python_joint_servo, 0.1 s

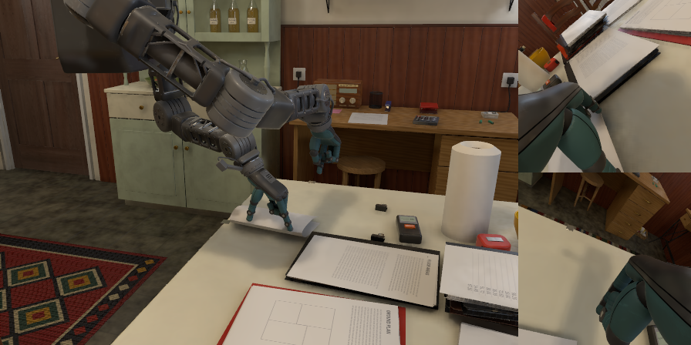R joints 52 16 -78 83 46 -60 15, 507 58 140, -10 -14 -99, 62 77 -17, 0, tips 21 44 80, 17 47 124, 6 43 75, -10 40 66. L joints 2 8 -53 97 -11 -59 29, 361 -69 40, -2 2 -100, -88 48 2, 72, tips 15 13 123, 15 -105 124, 6 -44 74, -10 -40 66. Torso joints 471. Base. Camera 323 -1153 539, 1 95 -32, 100 -1 -1
right.servo_j([0.908, 0.275, -1.353, 1.442, 0.810, -1.040, 0.259])
right.gripper.move(0.000)
right.move_thumb(0.021, 0.044, 0.080)
right.move_index(0.017, 0.047, 0.124)
right.move_middle(0.006, 0.043, 0.075)
right.move_ring(-0.010, 0.040, 0.066)
left.servo_j([0.028, 0.148, -0.928, 1.694, -0.185, -1.036, 0.513])
left.gripper.move(0.072)
left.move_thumb(0.015, 0.013, 0.123)
left.move_index(0.015, -0.105, 0.124)
left.move_middle(0.006, -0.044, 0.074)
left.move_ring(-0.010, -0.040, 0.066)
torso.move(0.471)
base.move(0.000, 0.000, 0.000)

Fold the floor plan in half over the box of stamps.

right.move_thumb(0.021, 0.045, 0.080)
right.move_index(0.018, 0.047, 0.125)
left.servo_j([0.030, 0.148, -0.927, 1.706, -0.181, -1.048, 0.508])
left.move_index(0.015, -0.106, 0.124)
